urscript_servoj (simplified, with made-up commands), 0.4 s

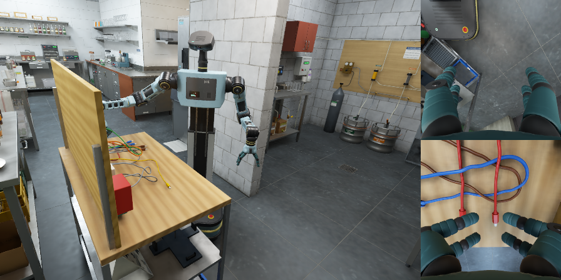R joints -33 47 48 84 55 -91 14, 229 -644 915, 1 1 -100, 65 -76 0, 32, tips 19 -24 110, 19 24 110, -19 25 110, -19 -25 110. L joints -29 14 14 122 19 -96 -94, 271 339 835, 0 0 -100, 0 100 0, 112, tips 19 66 131, 19 -66 131, -19 -66 131, -19 66 131. Torso joints 809. Base. Camera 1600 129 1540, -92 -3 -39, -6 100 5
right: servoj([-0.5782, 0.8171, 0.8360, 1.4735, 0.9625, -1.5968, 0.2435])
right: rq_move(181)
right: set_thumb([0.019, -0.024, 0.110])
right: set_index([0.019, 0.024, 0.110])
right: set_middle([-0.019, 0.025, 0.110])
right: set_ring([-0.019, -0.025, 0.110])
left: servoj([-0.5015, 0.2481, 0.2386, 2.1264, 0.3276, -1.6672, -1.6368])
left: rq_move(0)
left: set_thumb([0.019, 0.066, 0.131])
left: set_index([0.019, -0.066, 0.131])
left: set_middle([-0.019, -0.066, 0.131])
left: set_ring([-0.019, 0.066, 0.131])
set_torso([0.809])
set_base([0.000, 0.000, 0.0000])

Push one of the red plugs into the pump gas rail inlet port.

right: servoj([-0.4381, 0.8045, 0.7257, 1.2586, 1.0343, -1.4762, 0.0909])
right: rq_move(222)
right: set_thumb([0.019, -0.015, 0.105])
right: set_index([0.019, 0.012, 0.104])
right: set_middle([-0.019, 0.013, 0.104])
right: set_ring([-0.019, -0.013, 0.104])
set_base([0.000, 0.000, 0.0001])
